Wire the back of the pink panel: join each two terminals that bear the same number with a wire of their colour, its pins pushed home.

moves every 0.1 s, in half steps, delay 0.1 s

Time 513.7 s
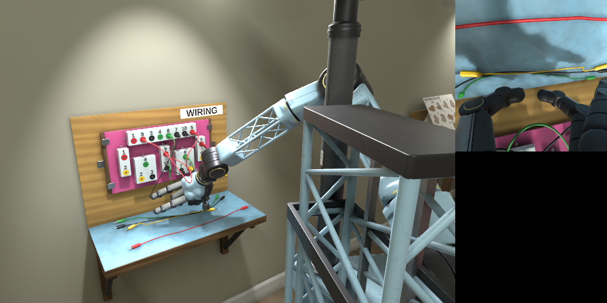C517 R458639524454577545416479450021t500476658i530625657m500521660r470626656e582523457

R505508503r500494505
R514500507r500494505
R521492513r500494505
R531492516
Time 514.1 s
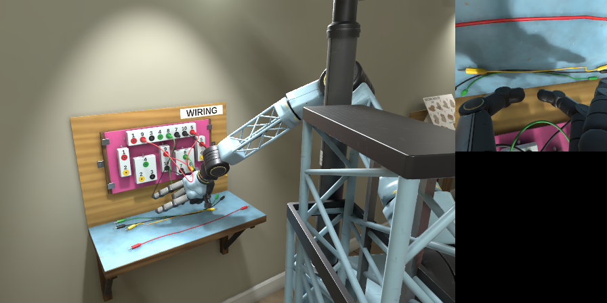C517 R460638525456577546416482449021t500476658i530625657m500521660r470623658e583523456

R535494518
R531496513r500500501
R526498510r500504497
R517500504r500504496
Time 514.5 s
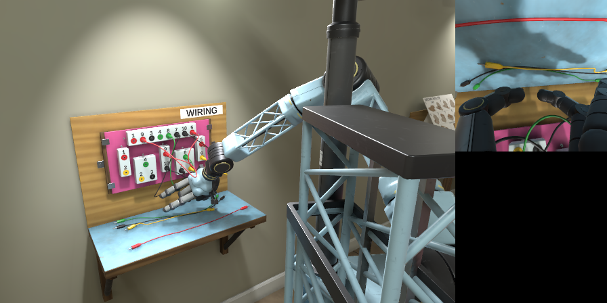C517 R466637528459578547416487447021t500476658i530625657m500521660r470621660e585520455

Rr500503497
hold
R499502498r500505496
Rr500505496
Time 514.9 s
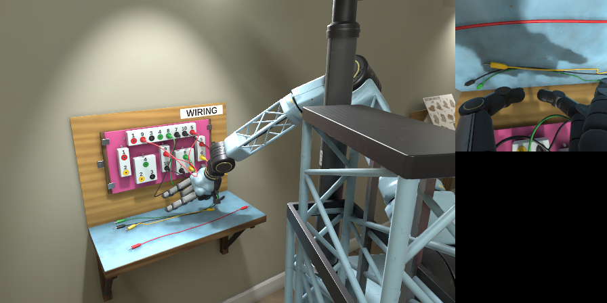C517 R468637529459578547416488448021t500476658i530625657m500521660r470621661e586520454

R502502499
R506502495r500500499
R510506487
R516510472r500502498
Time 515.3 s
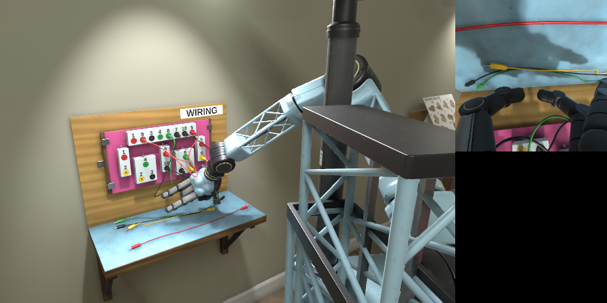C517 R468637528459578547416488448021t500476658i530625657m500521660r470622659e586520454

R519516461r500503497
R518518449500502500500r500503497e496494495
R508522441r500505496e492498499
R489518439498504501500
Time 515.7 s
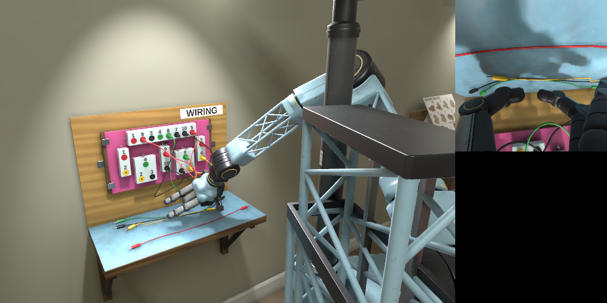C517 R471640519460578548415488448021t500476658i530625657m500521660r470620661e587517452

R468514439500506503500r500505496
R443512443500510503500r500504496
R428508450500510503500r500502498
R422506466500508503500
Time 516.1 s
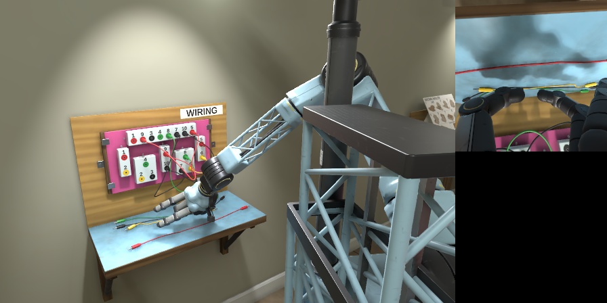C517 R463642508461577550413486453021t500476658i530625657m500521660r470624657e583517453

R424504483500508503500
R427504503
R432504518
R445502527
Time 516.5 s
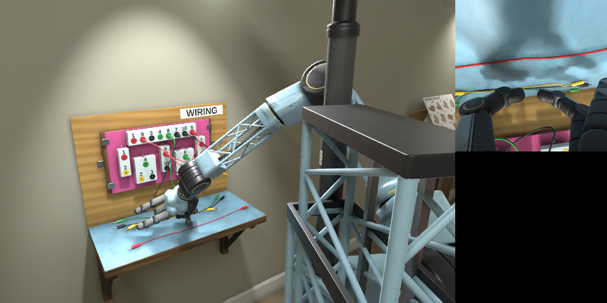C517 R447643506462577551411485457021t500476658i530625657m500521660r470625656e570522454

R458502527
R471502521e471538516
R483502514e485538520
R492502506e489528515
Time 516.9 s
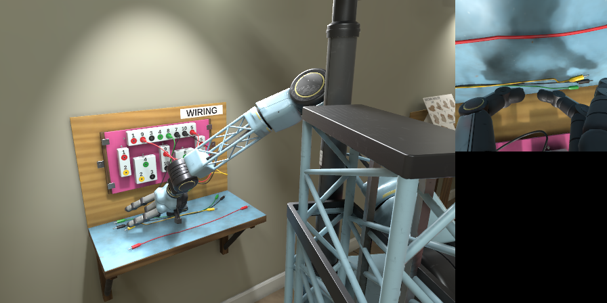C517 R438644511462577551411485457021t500476658i530625657m500521660r470625656e563528456

hold
hold
hold
R496506508502498499500
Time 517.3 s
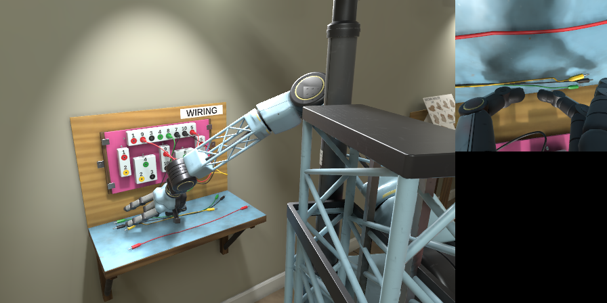C517 R437644511462577551411485456021t500476658i530625657m500521660r470625656e564530458

R490512516502492499500
R484522521502488496500
R485528523502488496500e483552524
R487528513502492499500e490556526
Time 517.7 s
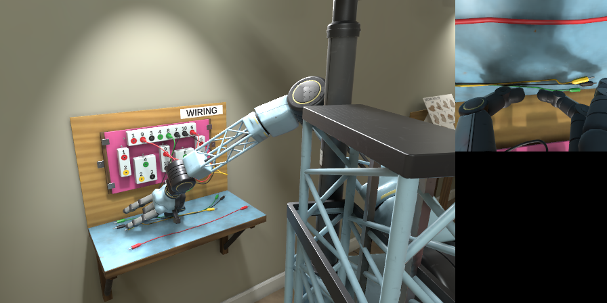C517 R435647515461578550414488451021t500476658i530625657m500521660r470625656e562533459

R500528503e496548524
R511516488e499522511
R521506475e501502502
R533506465500498500500e510490497
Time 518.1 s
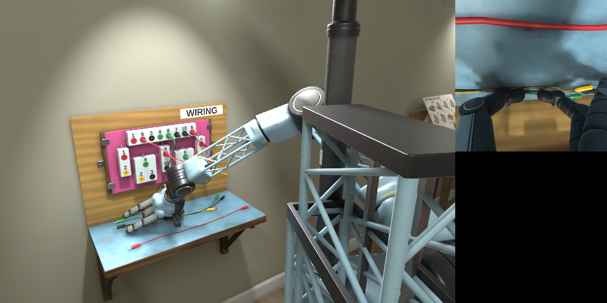C517 R435651514460577549415488449021t500477657i530625657m500521660r470625656e564540463

R540504454e513484494
R546504452t500500501e518480493
R545504450e516482494
R541498458500498500500
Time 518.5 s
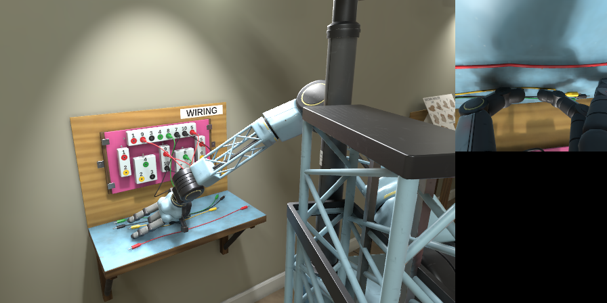C517 R442651506460577549415488448020t500477657i530625657m500521660r470625656e569536462

R531490469
R516476482499496498500t500499501
R501464494499490498500
R491458495497478497500
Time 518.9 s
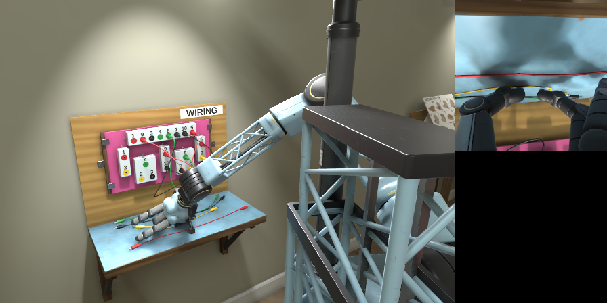C517 R447647500459578548417489446021t500477658i530625657m500521660r470625656e574531460

R485460489498468494500
R483458483498462494500t500500499
R483462483498462494500
R488468489497468497500e503500500
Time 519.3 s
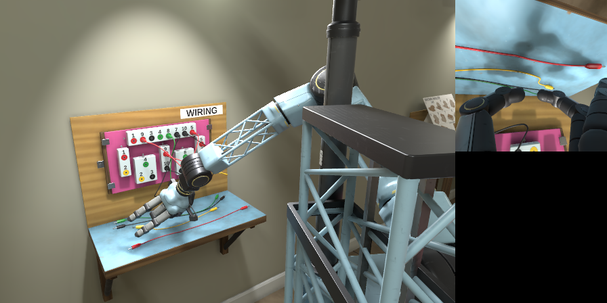C517 R443639498452580537430491429021t500477658i530625657m500521660r470625656e577525457

R491478492499476498500
R495488494499486498500
hold
hold
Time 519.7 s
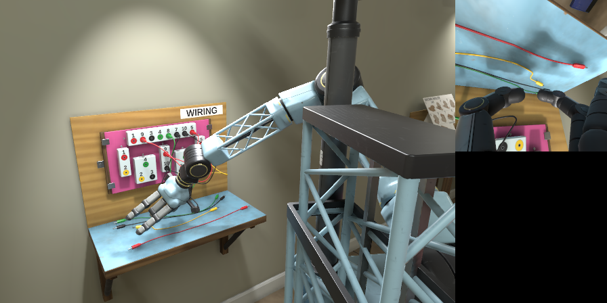C517 R441635496449581529441492419021t500477658i530625657m500521660r470625656e580525457

R503500500
Rt500498500m500501500
R504502492
R502504483
R497506468500498500500m500501500
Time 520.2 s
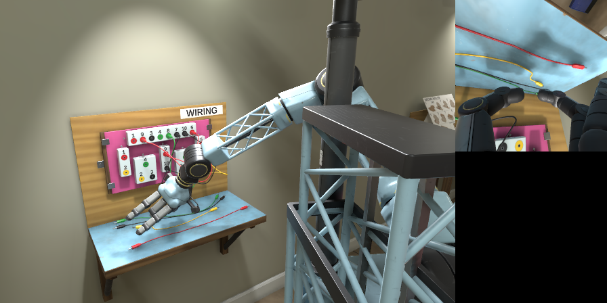C517 R442635495449581529441491420023t500476658i530625657m500522660r470625656e580525457

R490508456500494500500
R478512448500490500500
R465512451500486500500
R448512465500480500500
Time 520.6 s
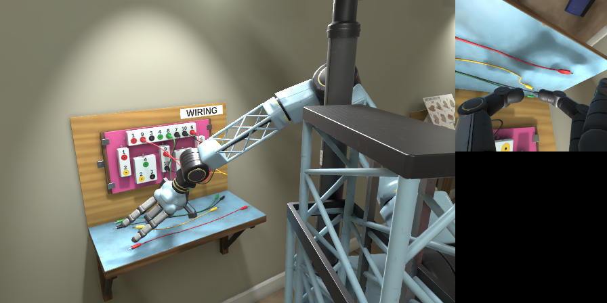C517 R438637486448581526445492417024t500475657i530625657m500523660r470625656e577523456

R438510484500474500500e462570536
R430508509499472498500e464594548
R432504528499474498500e461604547
R441498536500476500500
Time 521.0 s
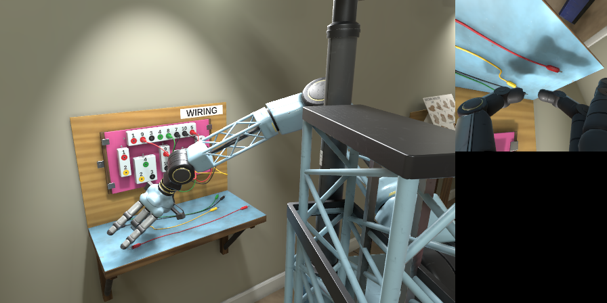C517 R425638485445582517460492408024t500475657i530625657m500523660r470625656e572534462

R453498534500480500500
R469498528500486503500
R483498517500492503500
R495498509
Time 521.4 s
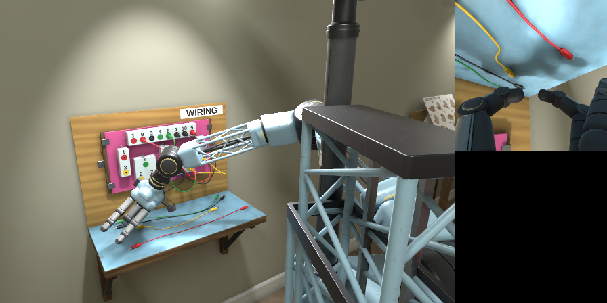C517 R416638491444582509473491404024t500475657i530625657m500523660r470625656e568550468

hold
hold
hold
hold
hold
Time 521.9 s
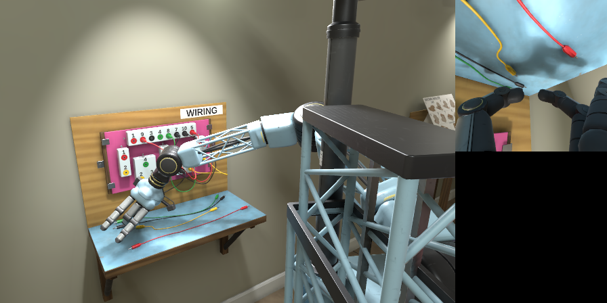C517 R415638491443582509473491404024t500475657i530625657m500523660r470625656e567551469

R504508507
R506518516500502500500
R510534531500504500500
R513542541500506500500
R513544541
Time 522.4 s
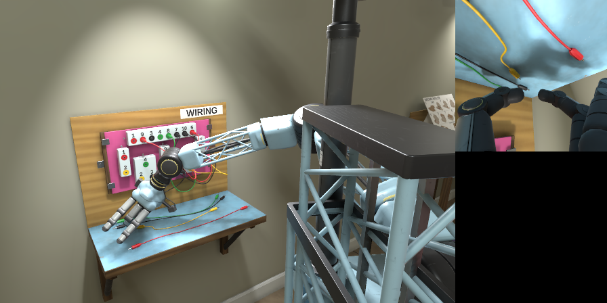C517 R416641494443582509472491404024t500475657i530625657m500523660r470625656e567553469

R510538534
R505530519
R505528509
R503520500
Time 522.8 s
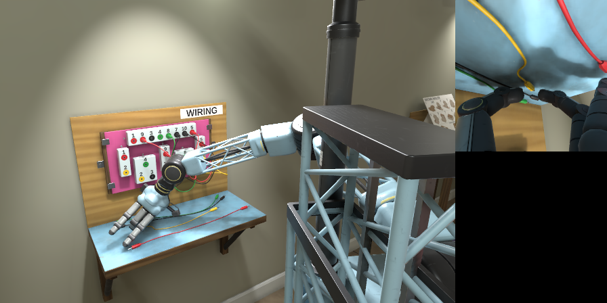C517 R418649502444582510470491405024t500475657i530625657m500523660r470625656e567559471

R503512500
R502506499i500499501
R502506499500502500500t500500501
Ri500499501
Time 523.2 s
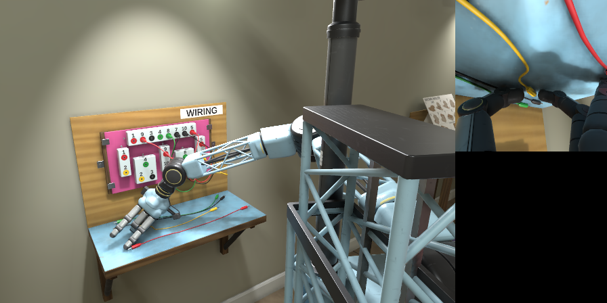C517 R418651502443582510470491405023t500476657i530625656m500523660r470625656e567560471

hold
Rt500499502
Rt500501502i500499500m500498500
R499506496t500504501m500495500
R496506495m500495500e480516501
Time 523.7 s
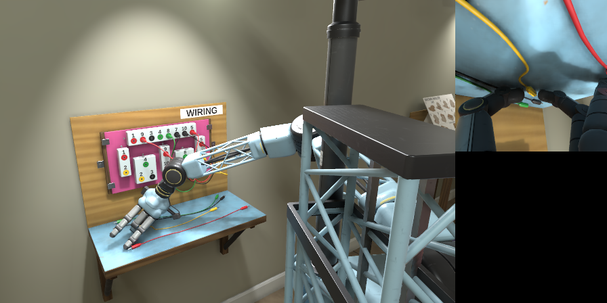C517 R418651502444582511470492405022t500476658i530624657m500522660r470625656e567559471

R495508497t500504500m500495500e480518501
Rt500503500m500495500e480510498
Rt500503501m500495500
Rm500495500
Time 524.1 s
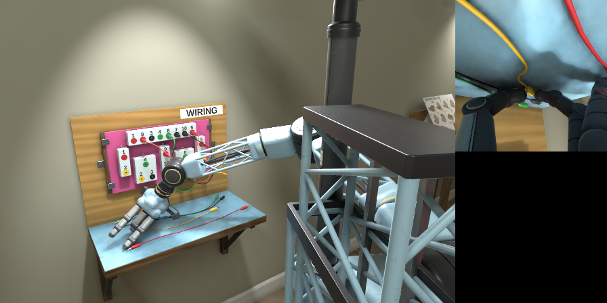C517 R417651502444582510470491405012t500481657i530623658m500516660r470625656e567561472

Rt500503500m500495499
Rt500504500m500494500
R502504499t500502499i500501499m500496498r500499501
R502500499t500506496i500498501m500489493r500494505
